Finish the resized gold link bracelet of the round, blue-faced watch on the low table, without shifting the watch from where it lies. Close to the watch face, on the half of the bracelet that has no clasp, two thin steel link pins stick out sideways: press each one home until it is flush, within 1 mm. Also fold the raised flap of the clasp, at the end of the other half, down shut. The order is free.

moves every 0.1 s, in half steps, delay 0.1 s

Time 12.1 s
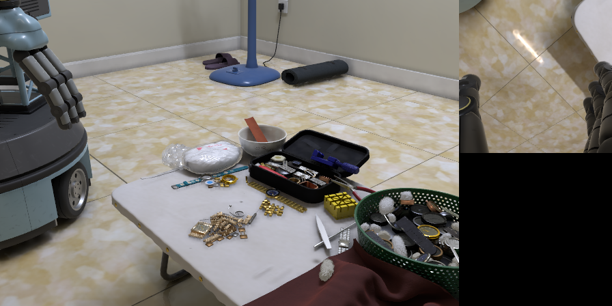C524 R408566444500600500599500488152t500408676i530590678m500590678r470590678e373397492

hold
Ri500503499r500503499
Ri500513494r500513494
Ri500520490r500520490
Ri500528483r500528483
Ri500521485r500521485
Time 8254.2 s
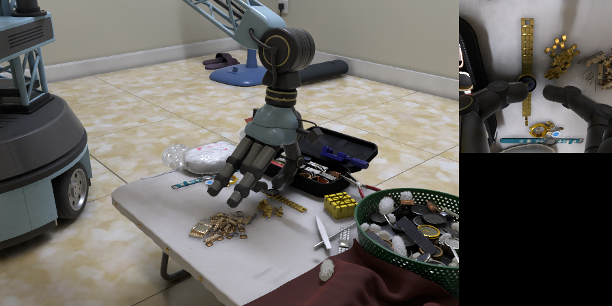C524 R519614458490599492424487436018t500478658i530624657m500520660r470622660e438500524

R510502508
R508500509
R507500507
R505500505
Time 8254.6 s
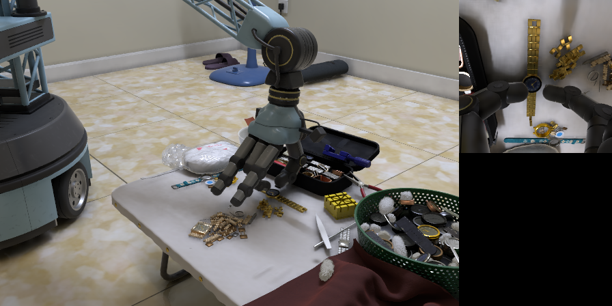C524 R521614459490599492424487436018t500478658i530624657m500520660r470622660e438501524

R505502505
hold
hold
hold
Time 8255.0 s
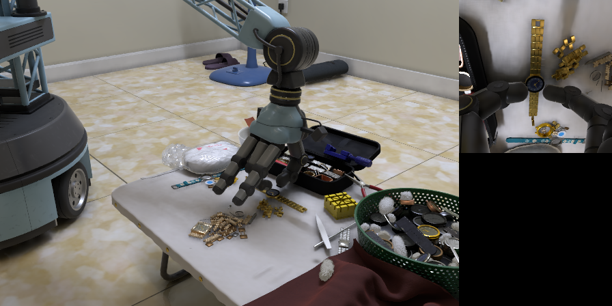C524 R521614460490599492424487436018t500478658i530624657m500520660r470622660e438501524

R500502498500500500500
R499502494502500498500
R502502487503500495500
R507502481503500495500
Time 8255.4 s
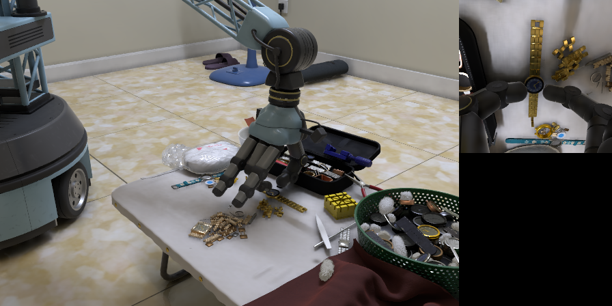C524 R521614459492599493424490435020t500476658i530624657m500520660r470622660e438500523

R512502475505500495500t500500499
R513504479505500495500t500502499e495518474
R511504482
R508506490
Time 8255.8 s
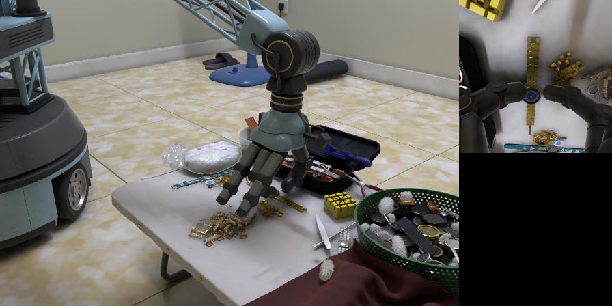C524 R524615455495600496424494435020t500477658i530624657m500520660r470622660e437503518

R505504493500500498500
hold
hold
hold
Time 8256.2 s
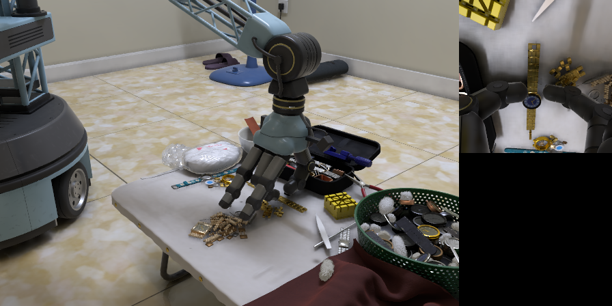C524 R525616454496600496424494435019t500478658i530624657m500520660r470622660e437505516

R500504500
R500508500
R500512498
R500508500
R500508500
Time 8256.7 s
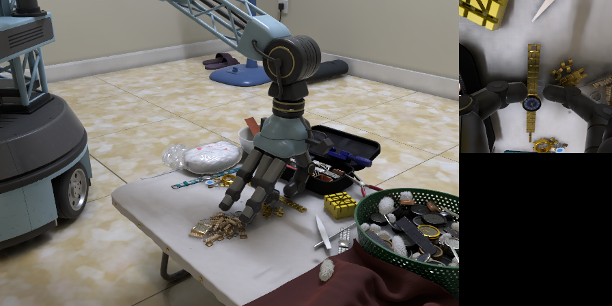C524 R525617454496600496424494435019t500478658i530624657m500520660r470622660e437506516

R500508500
hold
hold
Rt500500501
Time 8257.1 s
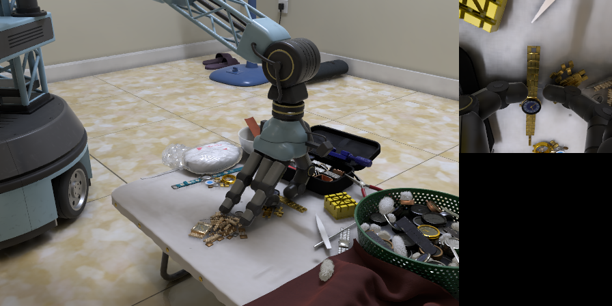C524 R525618453496600497424495435018t500478657i530624657m500520660r470622660e437507515

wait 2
R498502502
R498500502
R500498502
hold
R500500500
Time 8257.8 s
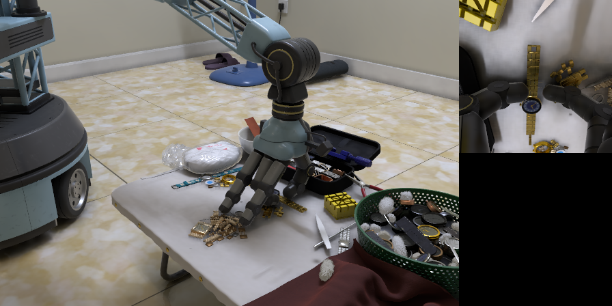C524 R525618454496600496424495435018t500479658i530624657m500520660r470622660e437506516

hold
hold
hold
Rt500499501
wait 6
Rt500503500m500497500r500503497
Rt500505500m500495500
hold
Rt500499500m500495500
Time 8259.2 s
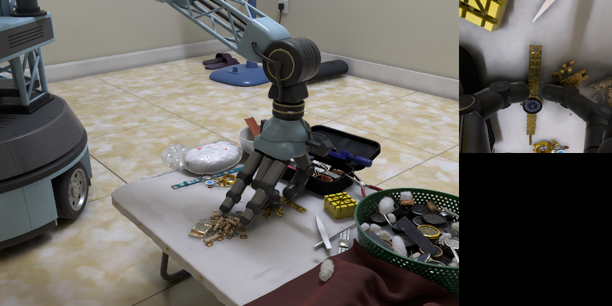C524 R525618454496600496424494435013t500481658i530624657m500518661r470621660e437507516

Rt500504497i500499501m500492495r500502498
Rt500509494i500495504m500483490r500499501
R500502500t500514491i500491507m500477485r500495504
Ri500492506m500478486r500493505
Rt500515492i500492506m500480488r500492506
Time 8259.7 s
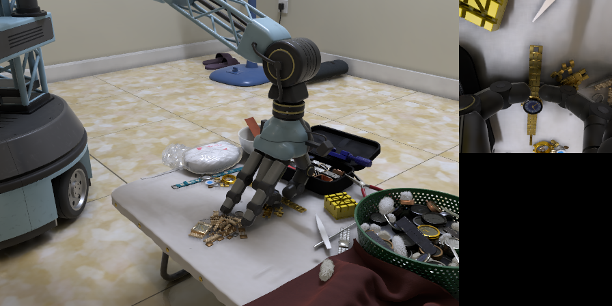C524 R525618454496600496424494435008t500482657i530619662m500513658r470618663e437507516

Ri500492505r500492506
Ri500492505r500492505
Ri500492505r500495503
Ri500492505r500497502
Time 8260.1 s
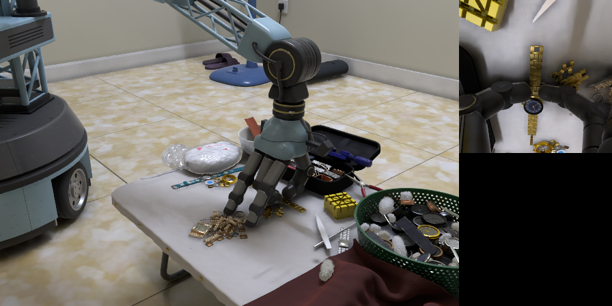C524 R525618454496600496424494435008t500483658i530609669m500514659r470609669e437507516

Ri500492505r500494504
Rt500513492i500494503m500481489r500495503
Rt500506497i500498501m500491496r500499500
Rt500499500i500502499m500499500r500502499
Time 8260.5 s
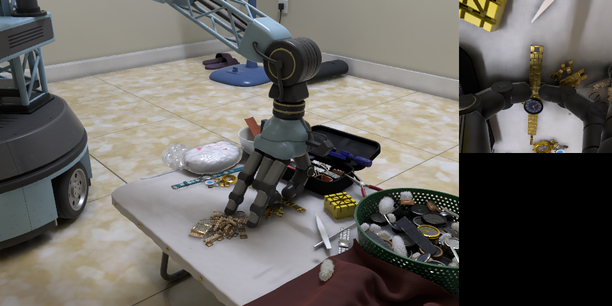C524 R525618454495600495424493435007t500483658i530605671m500514659r470607671e437507516

Rm500501500
hold
Rt500498500m500502499r500499501
Rt500497500m500503499r500497502
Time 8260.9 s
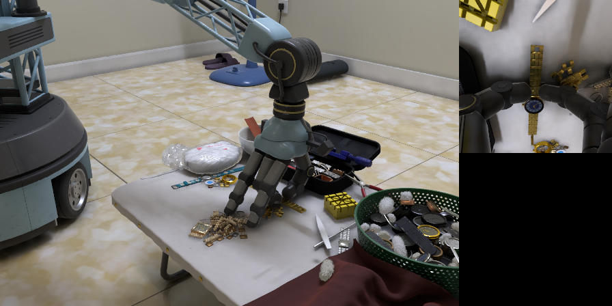C524 R525618454495600496424494435008t500483658i530608670m500514660r470610669e437507516

Rt500494500m500504500r500497502
Rt500494500i500499500
Rt500494500r500497501
Rr500497501
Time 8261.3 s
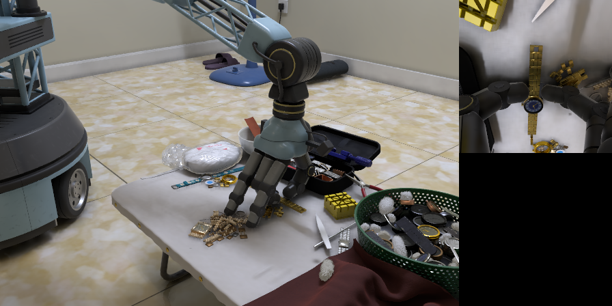C524 R525618454495600496424494435017t500478657i530607670m500518659r470609670e437507516

R500500502t500497501r500499500
Rr500500499
R500496502r500499500
R500494502t500499501r500501500
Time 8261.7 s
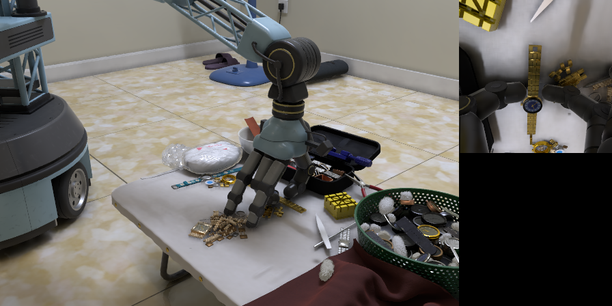C524 R524618453495600496424494435019t500476658i530607670m500518659r470608669e437506516

R500490500t500500501r500500501
R500490498r500501500
R500490498t500502500i500504498r500503498
Ri500510494r500509493
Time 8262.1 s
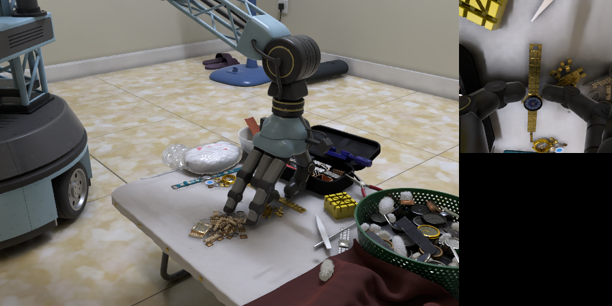C524 R524617454496600496424494435020t500475659i530607670m500518659r470609669e437505516

Rt500502499i500512492m500501501r500511492
Rt500502499i500511491r500510492
Ri500508493r500507494
R503500493
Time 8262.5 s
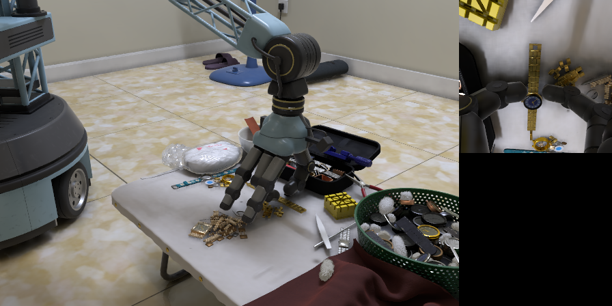C524 R524616454496600496424494435018t500477658i530620661m500519660r470621661e437505516

R510502486r500503497
R510504486i500502499
R505506493
R500506500
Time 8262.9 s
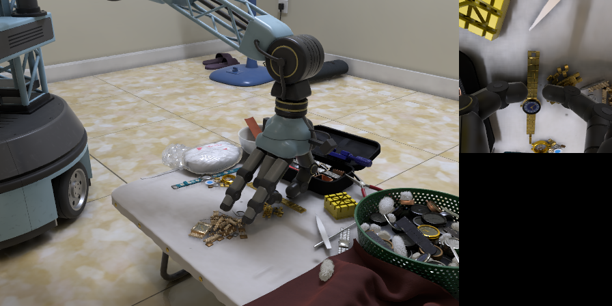C524 R526617451495600496424494435018t500478658i530624657m500519660r470624657e437508513

R500506500
R500504500
hold
R500500500
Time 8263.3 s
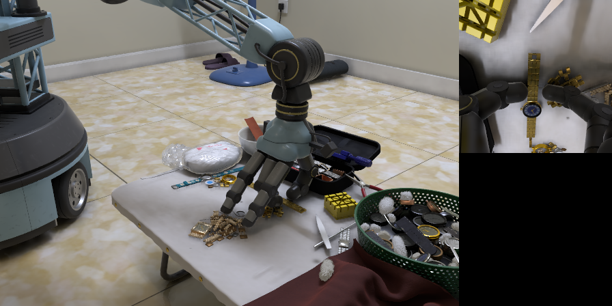C524 R526618451496600496424494435018t500478658i530625657m500519660r470624657e437509512

hold
R500500500
hold
Rm500499500
Rt500504500m500496500
Rt500505500m500495500
Rm500495500
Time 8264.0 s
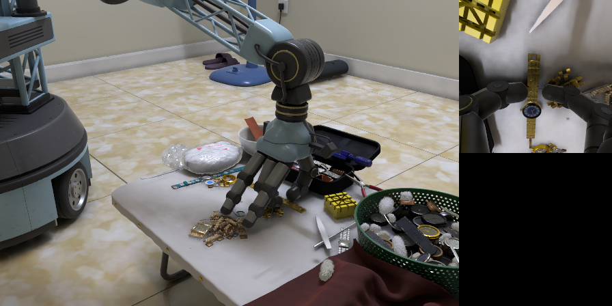C524 R526618451496600496424494435014t500479658i530625657m500517660r470624657e437509512

Rt500500499m500498499
Rt500505496i500498502m500489493r500496504
Rt500511493i500494505m500481488r500493506
Rt500514492i500492507m500477485r500493506
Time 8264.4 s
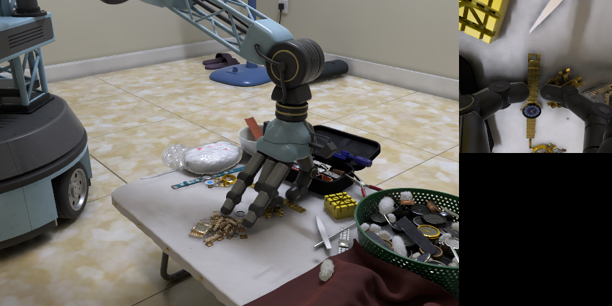C524 R526618451496600496424494435011t500480657i530623659m500515659r470621660e437509512

Ri500492506m500479487r500492506
Rt500515492i500492506m500480489r500492506
Ri500492506r500492506
Ri500492505r500492505
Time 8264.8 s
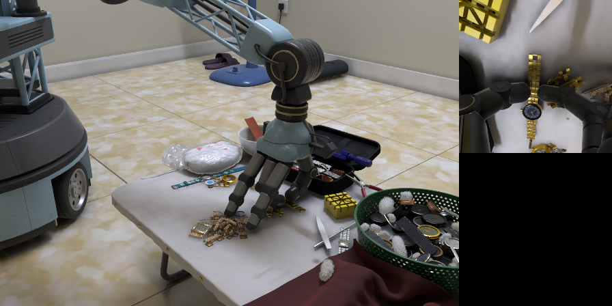C524 R526618451496600496424494435007t500482658i530613667m500512659r470613666e437509512

Ri500492505r500492505
Rm500479487r500492505
Ri500493504r500492505
Rt500513492i500495503m500482489r500494504
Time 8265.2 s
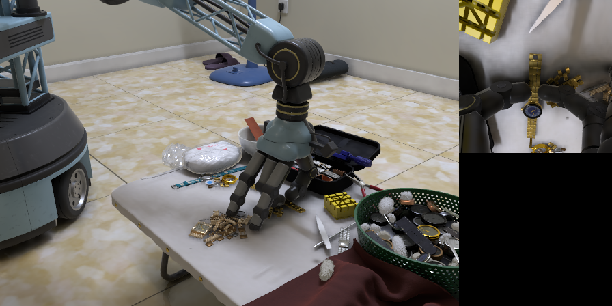C524 R526618451495600496424493435007t500482658i530606671m500513660r470609669e437510512

Rt500505497i500499501m500492496r500498501
Rt500499500i500502499m500500501r500502498
Rm500501500
Rr500502499
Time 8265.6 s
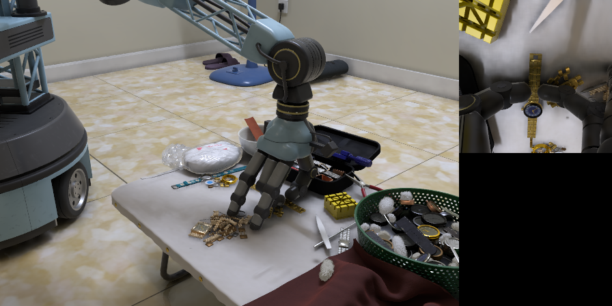C524 R526618451495600495424493435008t500482658i530606671m500513660r470609668e437510512

Rt500498500m500502499r500500501
Rt500497500m500503500r500500501
Rt500495500i500503498m500506500r500502498
Rt500497500i500506496r500504497
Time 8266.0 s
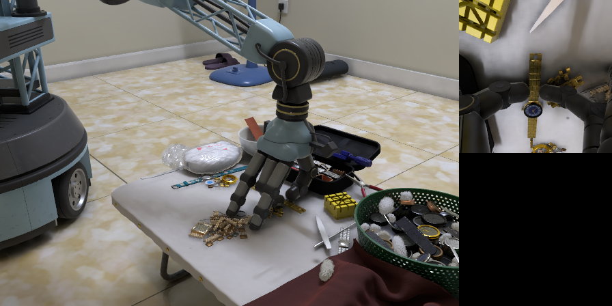C524 R526618452495600496424493435012t500480658i530607671m500515660r470611668e437510512

Rt500499500i500516488r500506495
Ri500516488r500513490
R500498500r500510492
R500496500
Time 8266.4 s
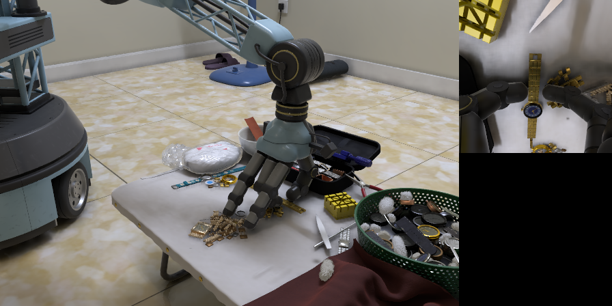C524 R526618451496600496424494435018t500478658i530622659m500519660r470621660e437509512

R500494500i500502498
R500492500r500502498
R500490498
R498490498i500503497
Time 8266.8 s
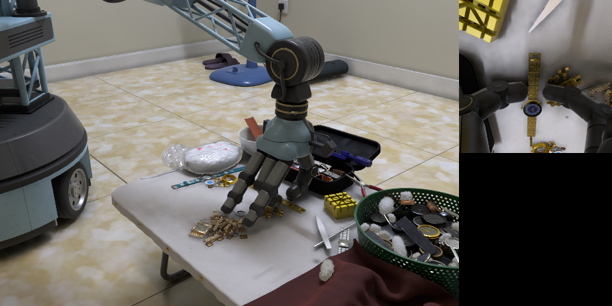C524 R526617451496600496424494435018t500478658i530622659m500519660r470623659e437508513

hold
hold
hold
hold
R492488503498500502500
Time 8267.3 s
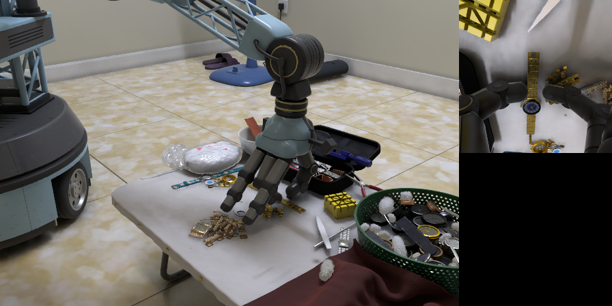C524 R526616451496600496424494435018t500478658i530622659m500519660r470623659e437507513

R484480511495500505500
R464474525493500507500
R448480536492500510500
R435486546e504434589
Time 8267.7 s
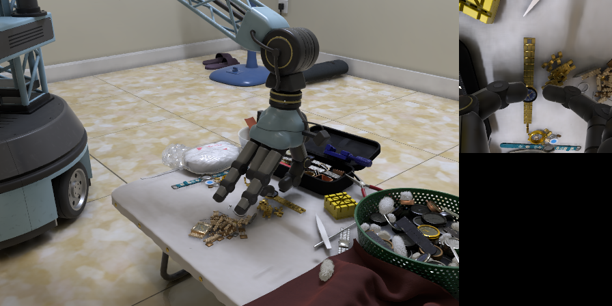C524 R520613454492599493424490436018t500478658i530622659m500520660r470623659e437502519

R433494555497498505500
R434498561
R442500561
R455504553
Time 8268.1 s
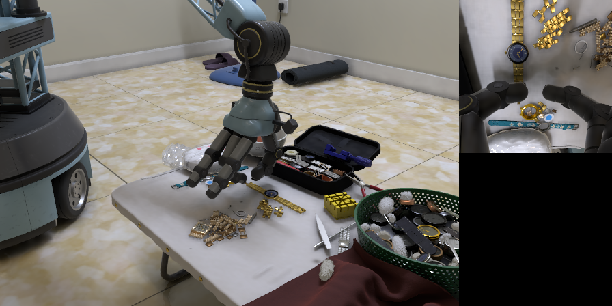C524 R506612466491599491425487435018t500478658i530622659m500520660r470623659e436485539

R465508541e493470530
R476512527e496482511
R488510514e498490498
R499510504e500500490
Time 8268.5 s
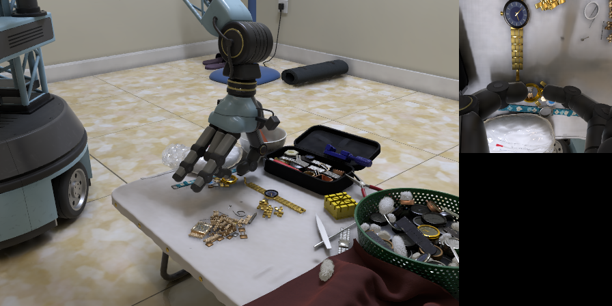C524 R501614473490599491425486435018t500478658i530622659m500520660r470623659e435480543

R505504495e504508487
R506502491
R506502491
R506502491
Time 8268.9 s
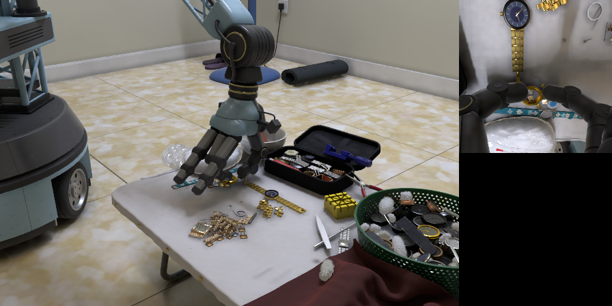C524 R502614471490599491425486435018t500478658i530622659m500520660r470623659e436481541

R507504493
R505506495
R505506495
R504508497
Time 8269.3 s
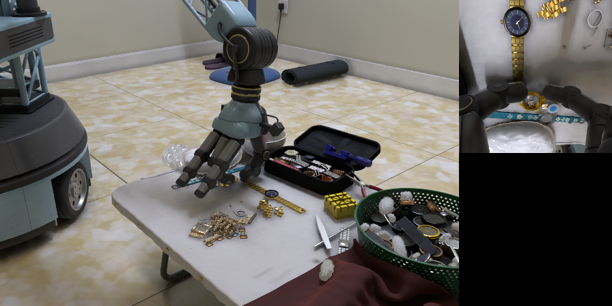C524 R503616470490599491425486435018t500478658i530622659m500520660r470623659e436483539

R502508498
R500508500
hold
R498506500
hold
